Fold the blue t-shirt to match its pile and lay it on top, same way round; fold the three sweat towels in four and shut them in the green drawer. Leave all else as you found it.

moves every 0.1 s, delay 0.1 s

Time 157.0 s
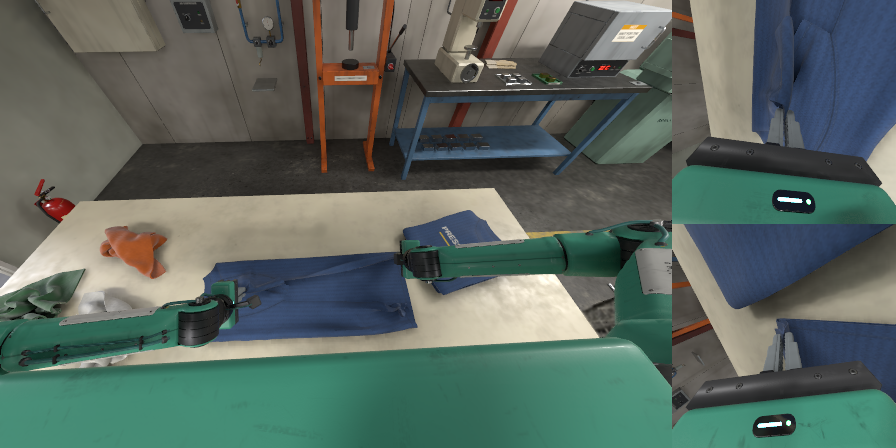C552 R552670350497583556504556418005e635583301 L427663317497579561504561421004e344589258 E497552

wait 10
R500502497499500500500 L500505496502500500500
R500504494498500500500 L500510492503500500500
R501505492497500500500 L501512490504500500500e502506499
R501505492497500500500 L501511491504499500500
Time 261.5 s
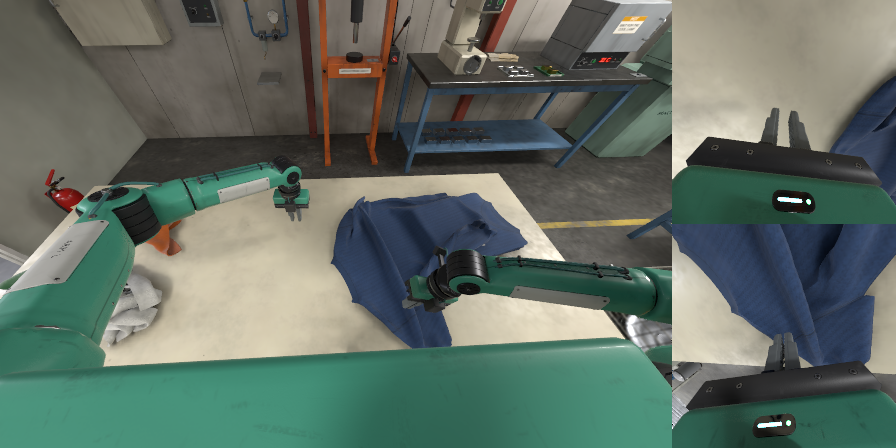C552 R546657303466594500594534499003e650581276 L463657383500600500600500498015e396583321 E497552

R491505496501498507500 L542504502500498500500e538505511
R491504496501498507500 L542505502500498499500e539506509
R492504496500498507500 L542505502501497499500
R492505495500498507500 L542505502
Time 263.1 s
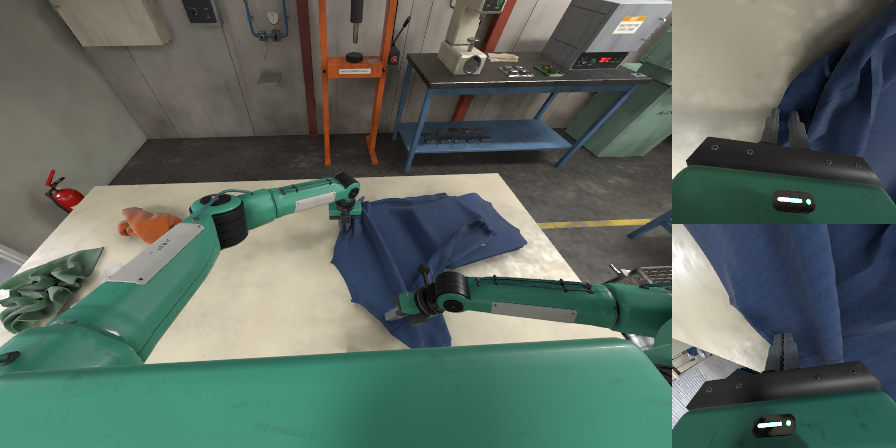C552 R536672300447585497585553505002e647590276 L505672384500600500600500505015e436592326 E497552

hold
R487502501 L489505500
R474502502e484518518 L479504501
R467502503e480522521 L472504503
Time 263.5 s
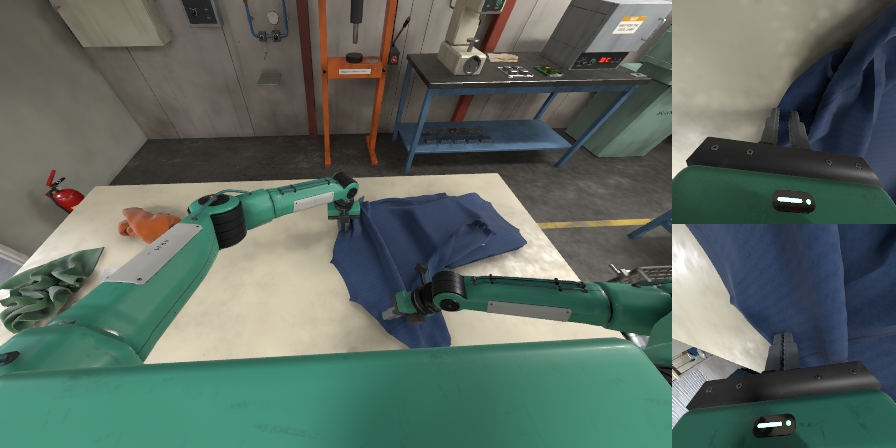C552 R532672300447585497585553505002e645592277 L502672384500600500600500505015e434593327 E497552

R466502503e479522520 L471504503
R468502502 L472504502
R469502502 L473504502
R468502503 L473504502
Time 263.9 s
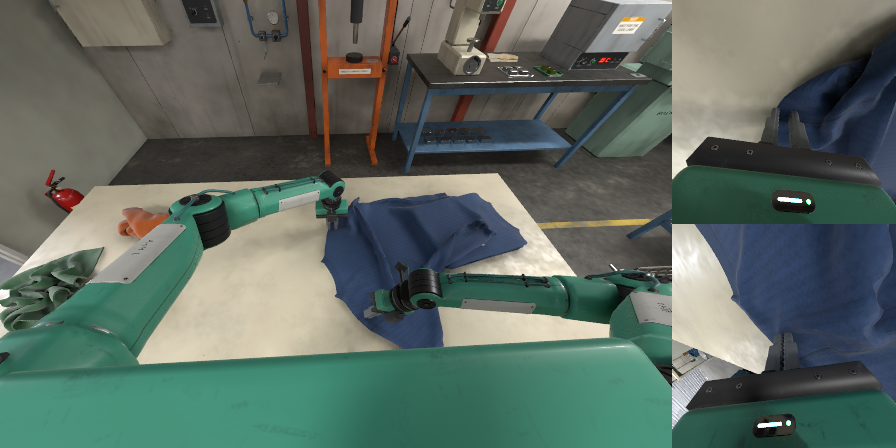C552 R519672302448585497585552505003e637601286 L492672386501600500600499505015e425592326 E497552

R467502503 L472504502
R468502503 L472503503
R468503503 L472503503
R468503502e472516517 L473503502e485498498
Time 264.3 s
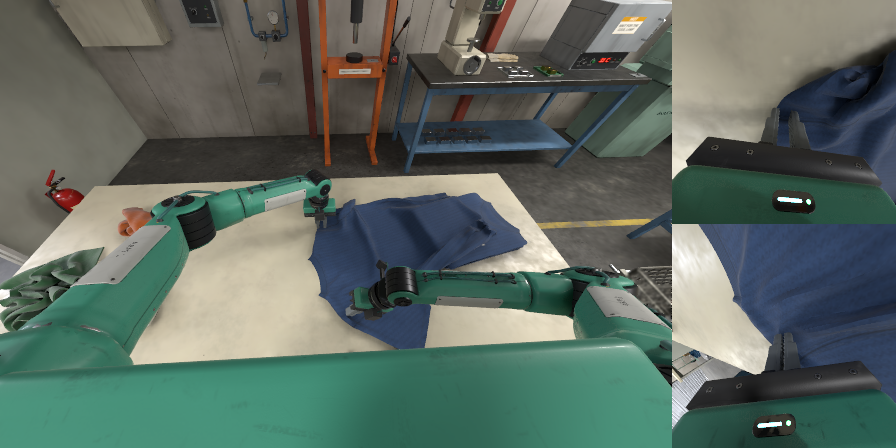C552 R505672303448585497585553505003e626610292 L481672387501600500600499505015e417592325 E497552

R468502502 L473503502e485497498
R468503503 L473503503
R468503503 L473503502
R468503502 L472503502
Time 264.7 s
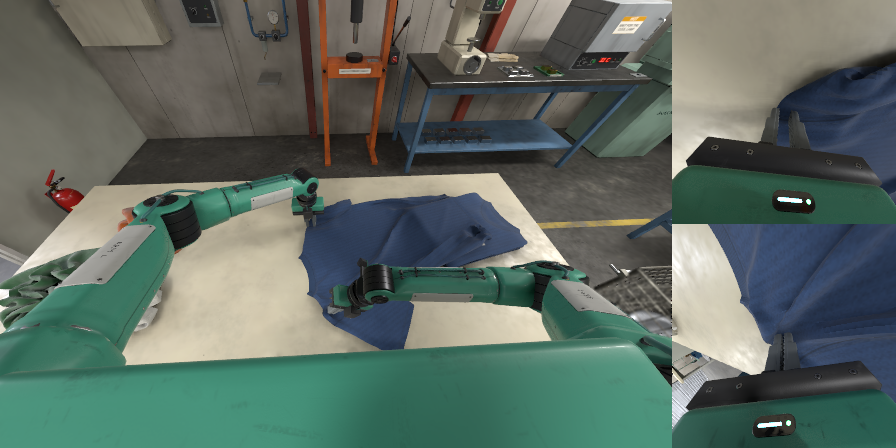C552 R492672304448585497585553505002e614616299 L471672389501600500600499505015e410591324 E497552

R468503502 L473503502
R468503503 L473502502
R468503503e469508511 L472502502
R468503502e468507511 L472502503
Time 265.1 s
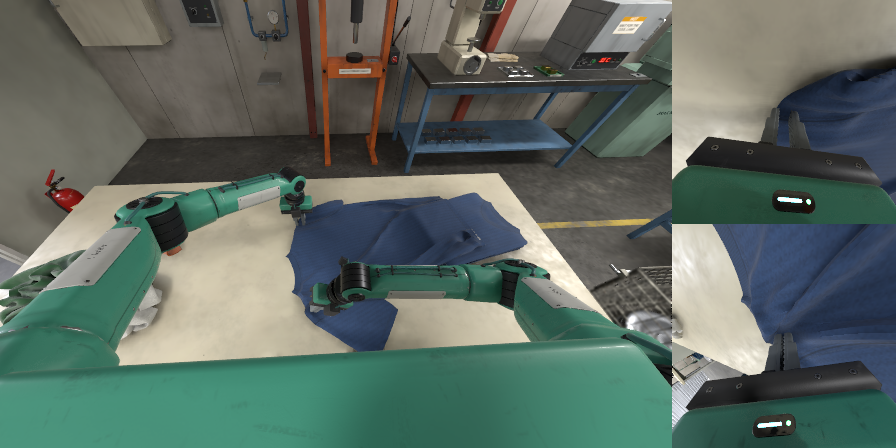C552 R478672306448585497585553505003e602621303 L460672390501600500600499505015e404590322 E497552

R468503501e469508509 L472502503
R468503501 L472502503
R468503501 L472502503
R469503501 L472502503e490497496
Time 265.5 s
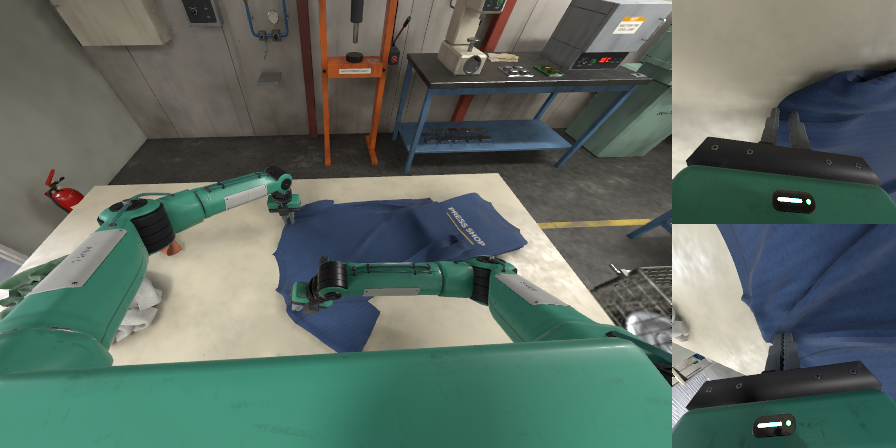C552 R463672306448585497585552505003e585625308 L448672392501600500600499505015e397589319 E497552

R469503501 L472502503e491497497
R469503501 L473502503e492499496
R468503501 L473502503e492500495
R468503502 L472502503e493500496
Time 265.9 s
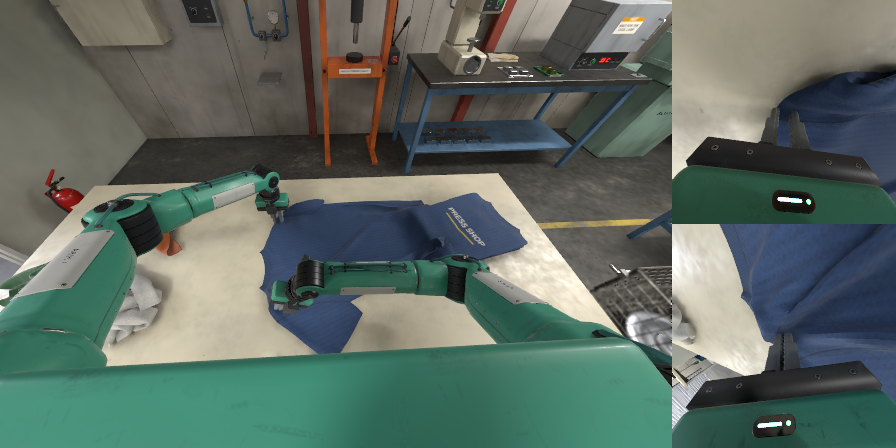C552 R452672307448585497585552505003e575627309 L439672394501600500600499505015e393588318 E497552

R469503502 L472502503e493500496
R469503501 L473502503e494500497
R469502501 L473502503
R469503502 L473502503
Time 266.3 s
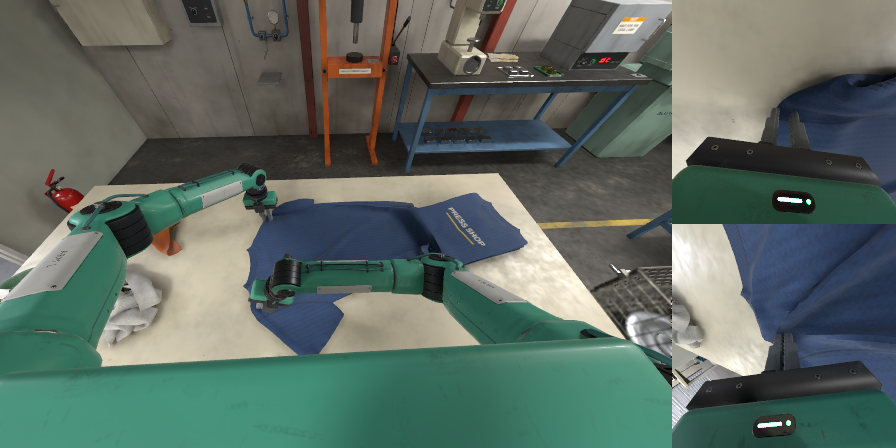C552 R438672308448585497585552505003e561627310 L427672395501600500600499505015e389587316 E497552

R469503502 L472502503
R469502501e469496500 L472502503
R470502501e469495499 L473502503
R470502502e469495497 L473502503
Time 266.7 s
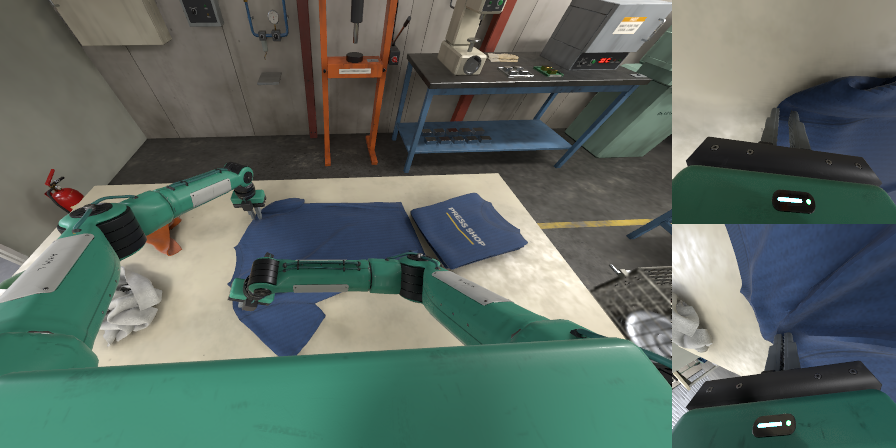C552 R425672308448585497585552505003e548626310 L416672397501600500600499505015e386587314 E497552

R469502501e469495496 L473502503
R469502501 L473502502
R472502501 L475502502
R483502501 L484502501
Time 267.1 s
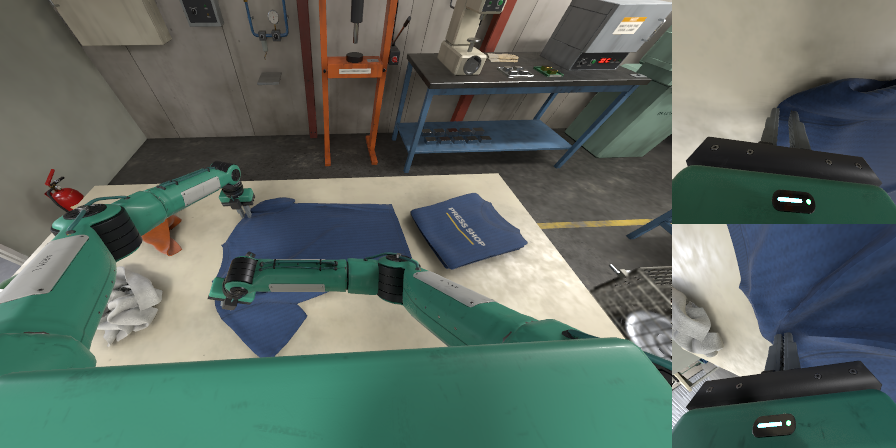C552 R411672309448585497585552505003e534624308 L405672399501600500600499505015e385587313 E497552

hold
hold
hold
hold
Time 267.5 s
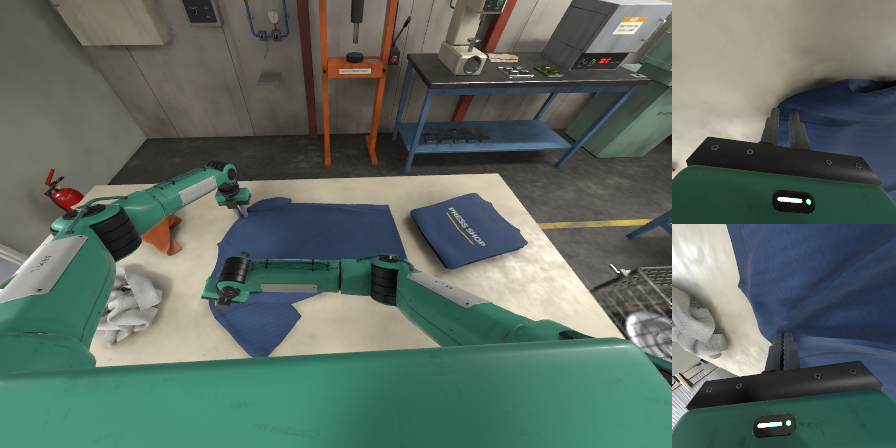C552 R408672309448585497585552505002e530623307 L403672400501600500600499505015e384587313 E497552

R501500500500500500540 L500500498500500501530
R501491500500500500540 L500491498
R503482500500500499533 L500480499
R505476500 L500473499
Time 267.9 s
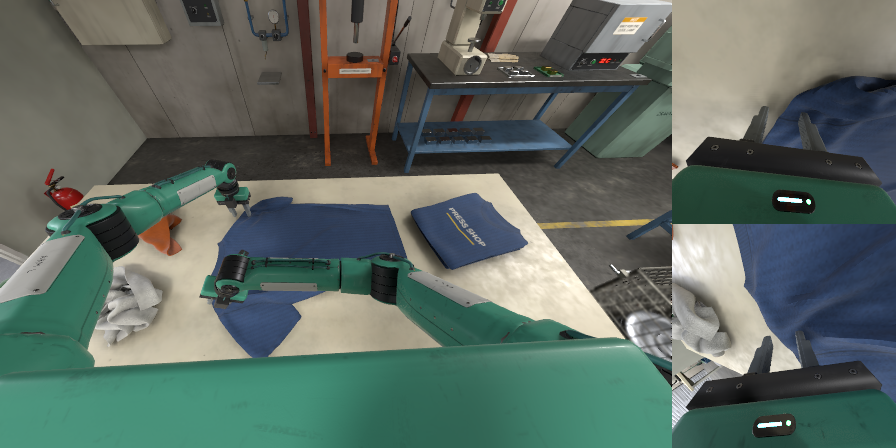C552 R409669309448585497585552505044e531623307 L403670399500600500600500505045e384586312 E497552

R510474499e507491511 L500474499501501500500
R528482499501500498500e522494513 L500482498500505500500
R547490500500500496500e536499513 L498489499500509500500
R554493501500500495500e542500512 L499493499500510500500
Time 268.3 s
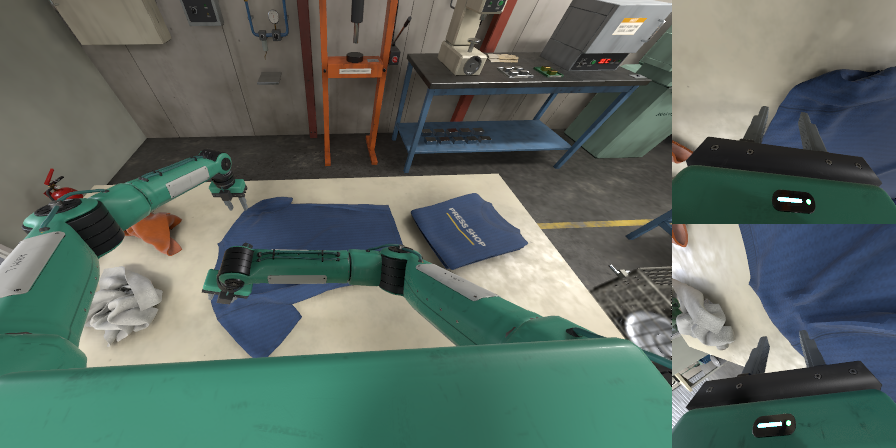C552 R417661309450586498586550505045e536620312 L403661399500600500600500500045e380582312 E497552

R555494501500500495500e543498510 L498493498500510500500e500495502
R554494501500500495500e543497508 L497493498500510500500
R554494501500500495500e543495506 L497493498500510500500
R555494500500500495500e544494505 L497493498500510500500
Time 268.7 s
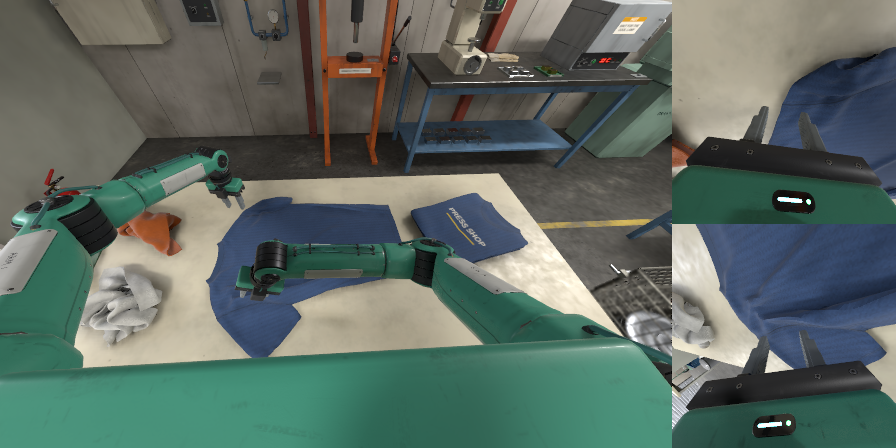C552 R441658310456590498590544505045e555620316 L401658399500600500599500484045e378580311 E497552

R555494500500500495500e544492504 L497493499500510500500
R555495501500500495500 L498493498500511500500
R554494501500499495500 L498492498500510500500
R555494501500499495500 L497493498501510500500
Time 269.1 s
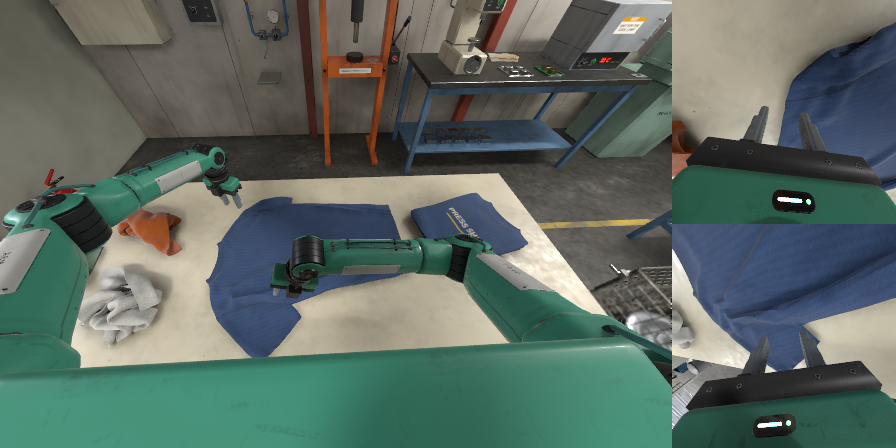C552 R465656311463593498593537505045e575617317 L399656398500600500595500468045e377578310 E497552

R554494501500500495500 L498493499501510500500
R555494501500500495500e545482495 L498493499500510500500
R555493501500500495500 L498493498500510501500
R555494501500500495500 L497493498500510501500
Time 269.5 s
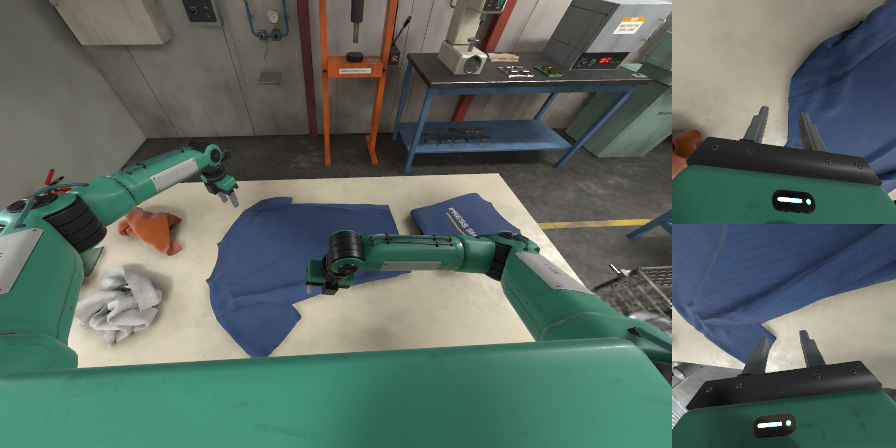C552 R488653312469595499595531505045e595611315 L398653398500600500589500454045e376577310 E497552

R555494500500500495500 L497492498500510500500
R554494500500500494500 L497492498500510500500
R553494501500500494500 L497493499500511500500
R553494501500500495500e542474479 L498493499500511500500
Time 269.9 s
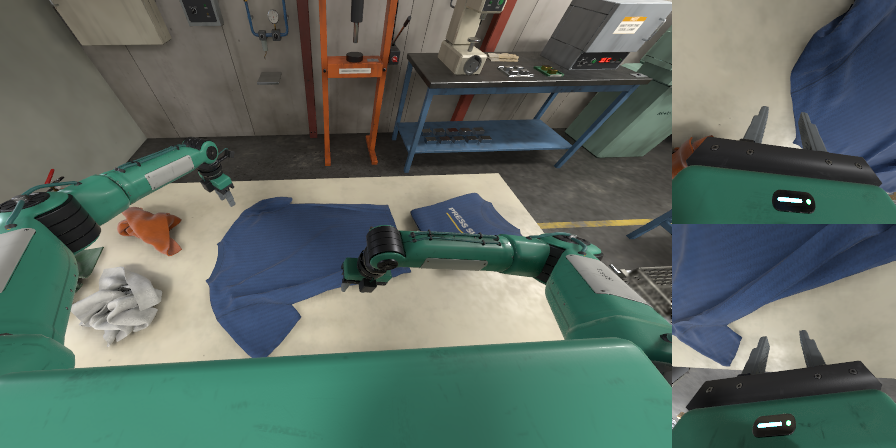C552 R512650312477597499597523505045e615603309 L396650398500600500580500440045e374576309 E497552

R555494501500500495500e542472475 L498493498500510500500
R554493500501500495500e540473472 L497493498500510500500
R553493500501500495500e537474469 L497493498500510500500
R553494501500500495500e534473467 L497493498500510500500
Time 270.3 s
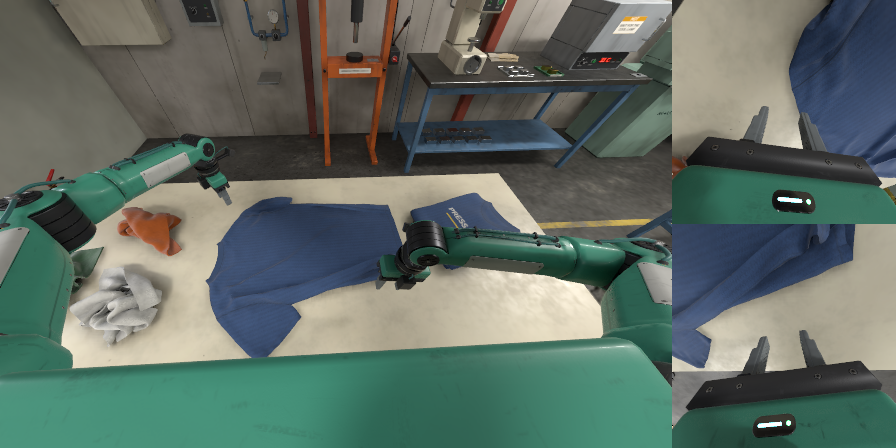C552 R536647313484599500599516505045e634591297 L394648398500600500570500428045e373574309 E497552

R554494501500500495500e531471465 L497493498500510500500
R554493501500500495500 L496493499500510500500
R553493500500500495500 L497493499501510500500
R554494501500500495500 L497493498501510500500
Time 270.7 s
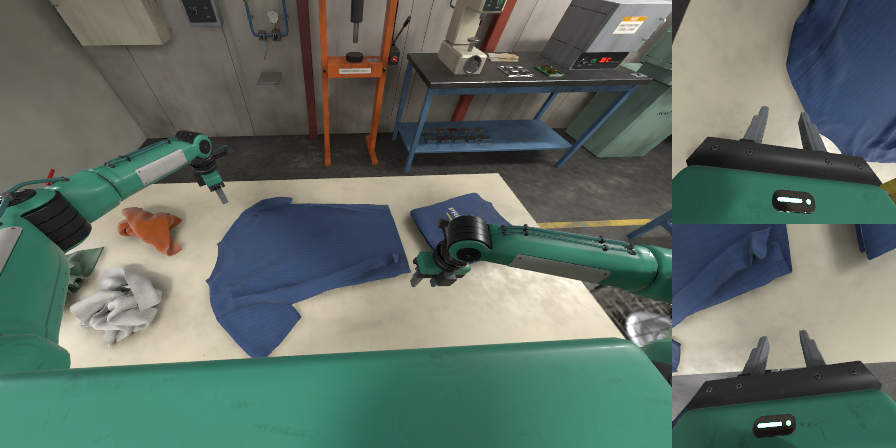C552 R562645314492600500600508505045e651575277 L393645398500600500556500417045e371573308 E497552

R553494501500500495500 L496493498500510500500
R553493500500500495500 L496493499500510500500
R550493500500500495500 L497494499500510500500
R531496500
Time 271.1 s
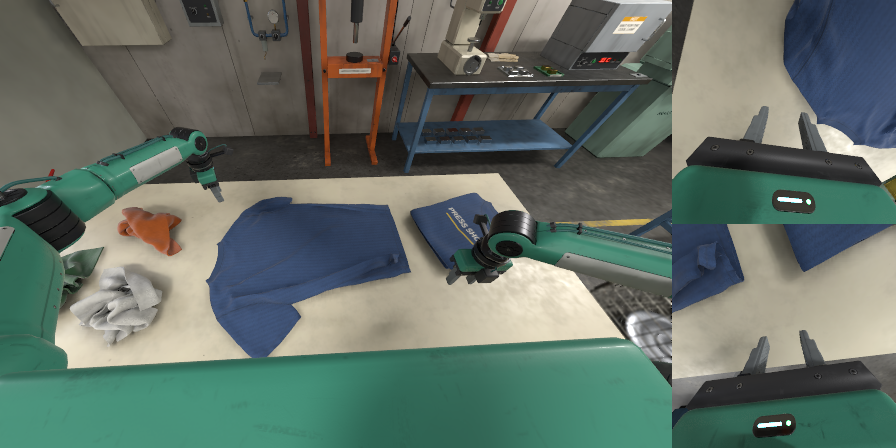C552 R583642315498600500600502505045e657566263 L391642398500600500544500410045e371572307 E497552

hold
R499499500500500499500 L499500499500500500500
hold
hold
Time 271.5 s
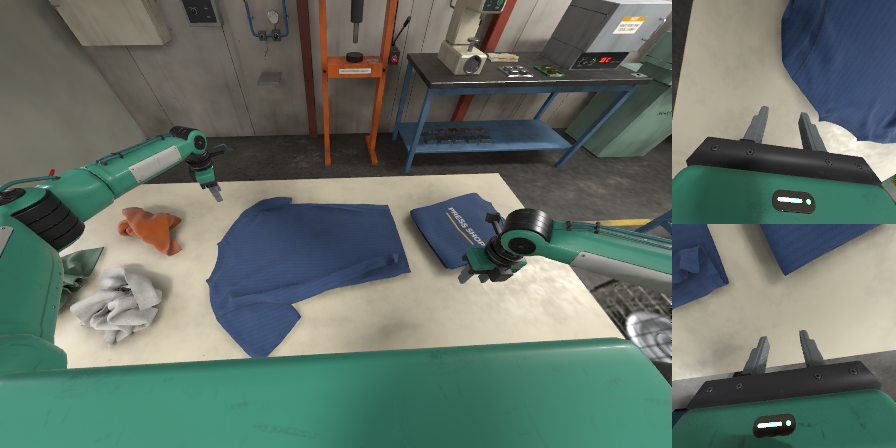C552 R588642315500600500600500505045e658563258 L391642398500600500541500409045e370572307 E497552

hold
R500500498
hold
L500499499
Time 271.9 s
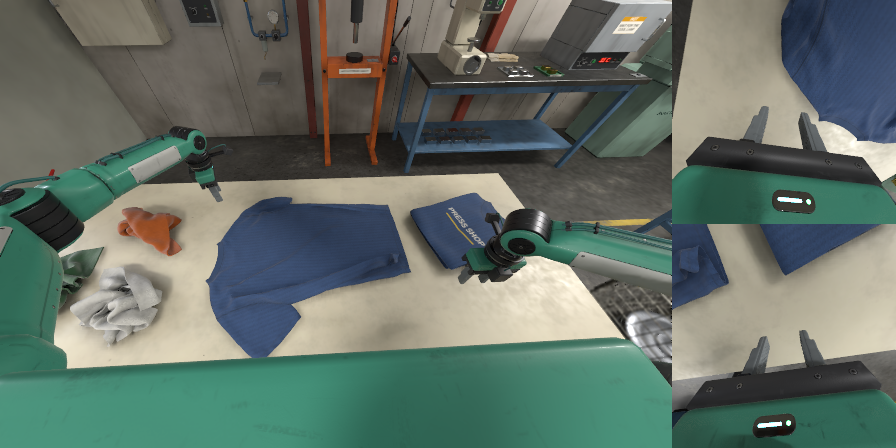C552 R588642315500600500600500505045e658563258 L391642397500600500541500409045e370572307 E497552

hold
hold
L509500479500502500503e488497490
L517502460500505500500e476496478
L519503453500505500500e475497475
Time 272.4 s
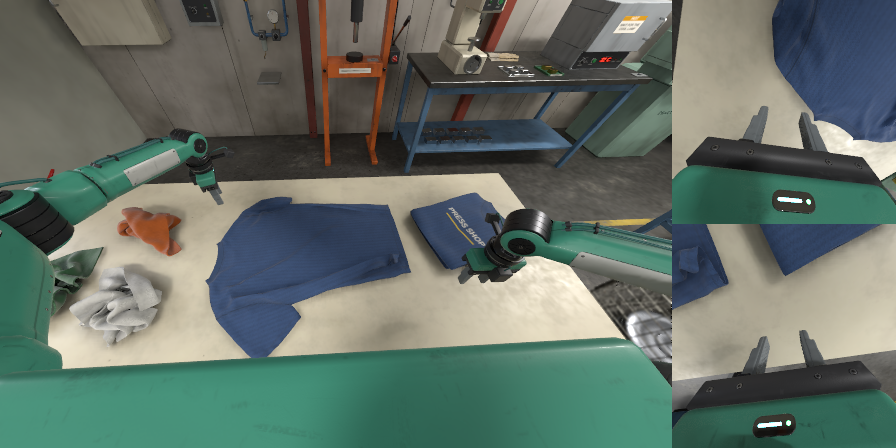C552 R588642315500600500600500505045e658563258 L394642391499600500539500408048e368571305 E497552

L520503453500505499500
L520503453500505499500
L520503454500505500500
L521504454499505500500
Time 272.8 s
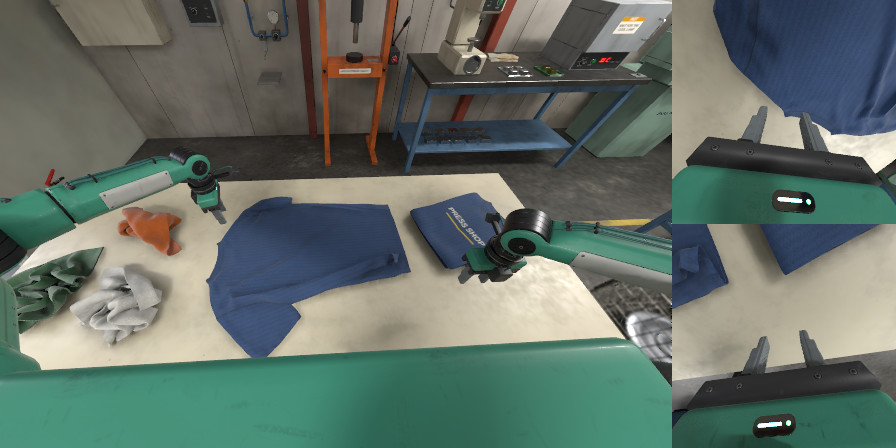C552 R588642315500600500600500505045e658563258 L403644372500600501532501405048e357570294 E497552

L521503454499505499500
L520503454500506499500e489500483
L519503453500506500500e491497486
L520503454499505500500
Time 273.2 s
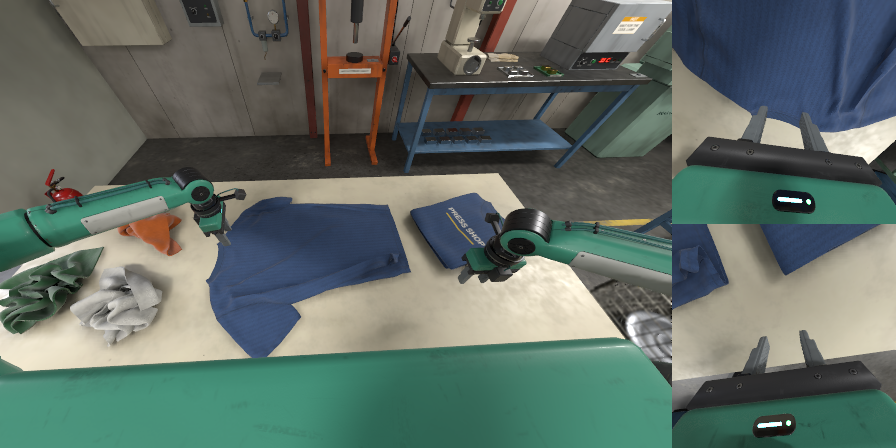C552 R588642315500600500600500505045e658563259 L412646352500600501524501403048e351571285 E497552

L520503455499505499500
L520504454500505499500
L520504454500505500500
L519505456499504500500
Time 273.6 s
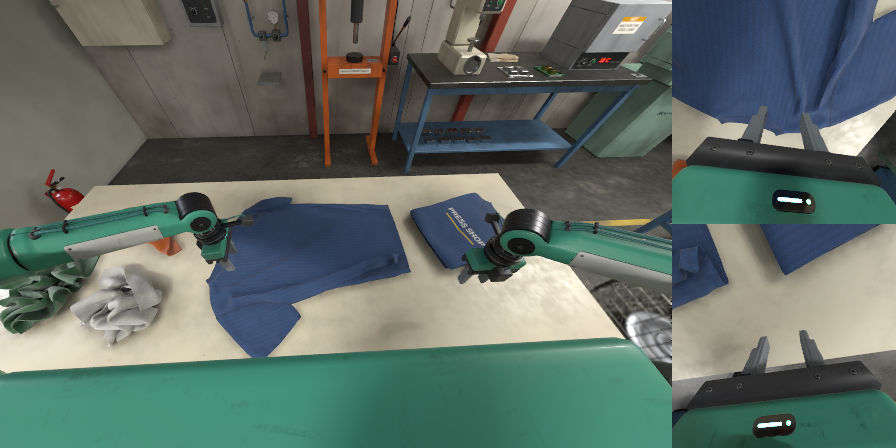C552 R588642315500600500600500505045e658563259 L421648332500600501516501401048e348571279 E497552

L520508457499504500500
L520511460500503500500
L519513462500502500500e503510502
L519514463500502499500e505510504
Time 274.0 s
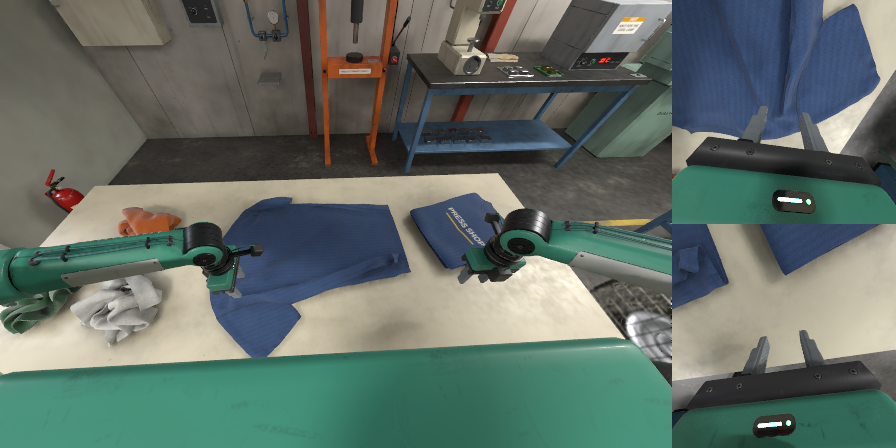C552 R588642316500600500600500505045e658563259 L430652314499600501511501401048e347575277 E497552

L519514462499502499500
L519514462499502500500
L519514462500502500500
L519514462500502500500
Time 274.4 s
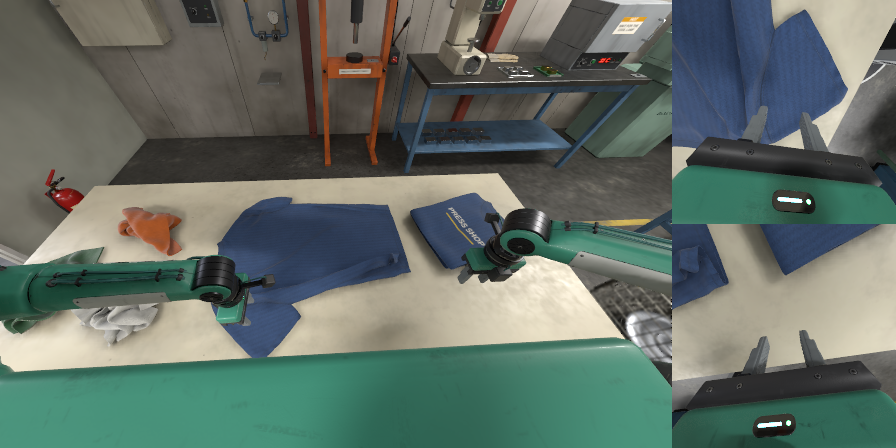C552 R588642316500600500600500505045e658563259 L438659298500600500508500400048e350581279 E497552

L518514464500502500500
L514513470
L509512476
L506512480500501500500
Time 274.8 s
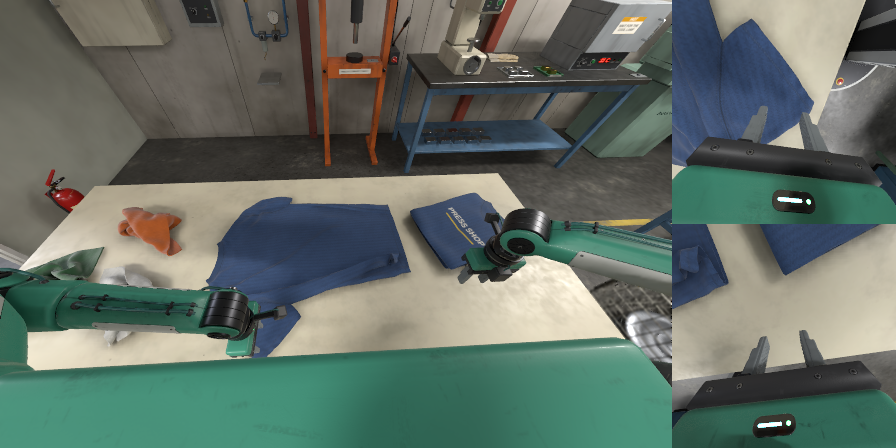C552 R588642316500600500600500505045e658563259 L445665284500600500506500400048e354591280 E497552

L505510483e504510501
L503506489e503505502
hold
hold
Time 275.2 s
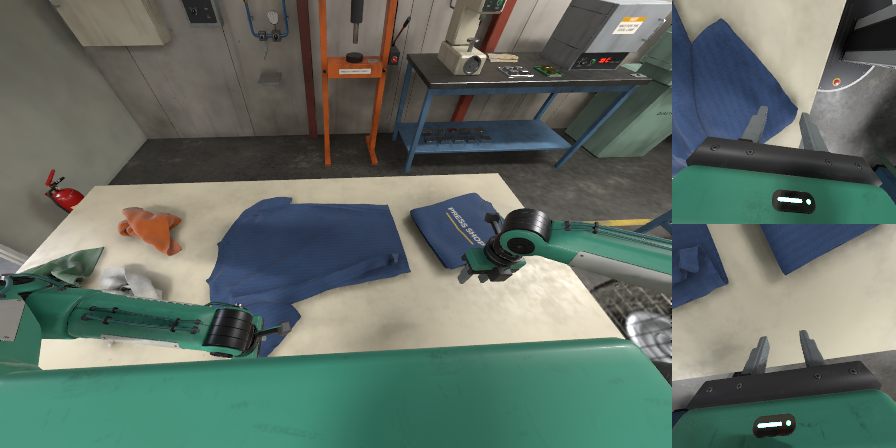C552 R588642316500600500600500505045e658563259 L447669278500600500505500400048e357596280 E497552

hold
hold
hold
L499500500
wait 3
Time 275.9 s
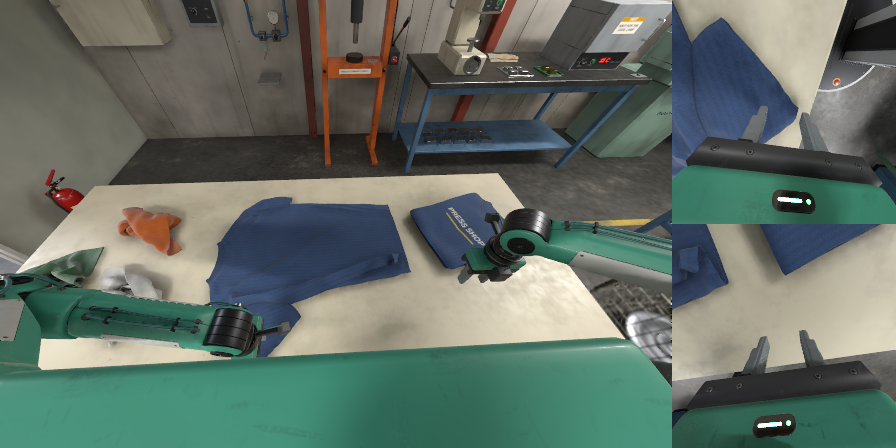C552 R588642316500600500600500505045e658563259 L447669278500600500505500400048e357596280 E497552

L500502500
L500504500
L500505500
L499505499
L499505499
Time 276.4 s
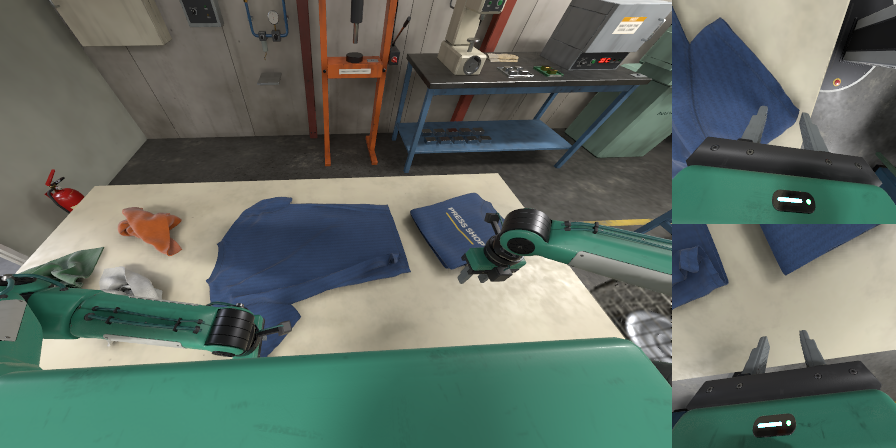C552 R588642316500600500600500505045e658563259 L447671279500600500505500400048e357596280 E497552

L500505500
L500504500
L500504500
hold
